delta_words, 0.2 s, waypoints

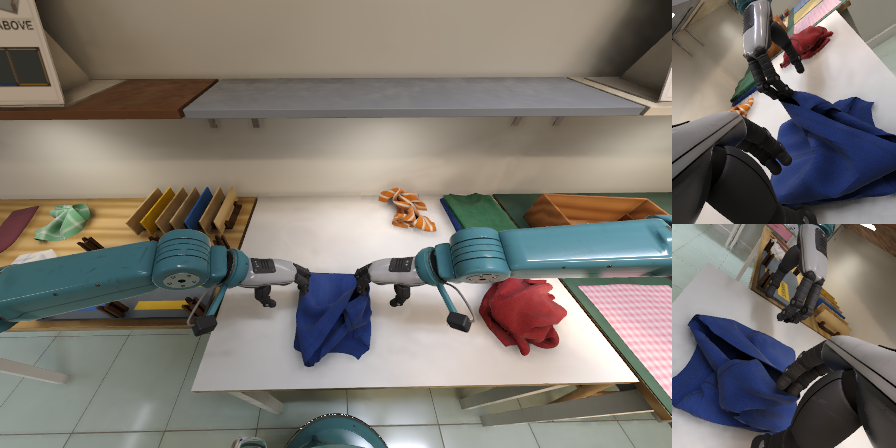R 92 456 227, -7 100 2, -91 -7 40, 52, tips 15 13 124, 21 80 125, 4 80 125. L -105 455 225, 7 100 3, -90 8 -42, 52, tips 15 -13 124, 21 -80 125, 4 -80 125. Base. Head -1 46. Camera 1338, 0 72 70, 100 0 0

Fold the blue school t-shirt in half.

R left 3 down 1 away 15 cw 9t500500500i500500500m500500500 L right 3 down 1 away 16 tipnear 1 ccw 9 open 1t500500500i500500500m500500500
